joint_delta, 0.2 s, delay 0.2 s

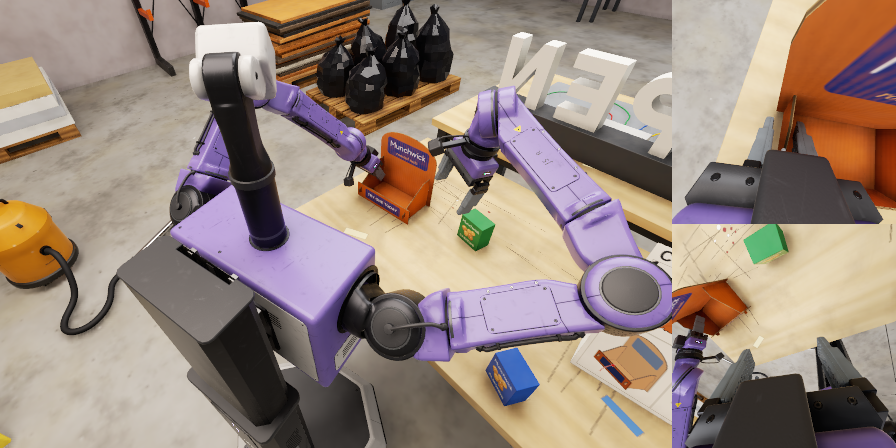R joints 134 60 75 114 89 111 -125, 416 -191 271, 4 22 -97, -58 -79 -21, 90. L joints 133 8 22 98 -77 -19 73, 632 126 54, 56 -11 -82, -19 -98 1, 29. Torso joints 637. Base. Camera -208 -353 790, 55 44 -71, 58 -81 -5

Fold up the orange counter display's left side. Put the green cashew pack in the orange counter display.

R499498500498500500499500 L648625540613617384398500 B500500500
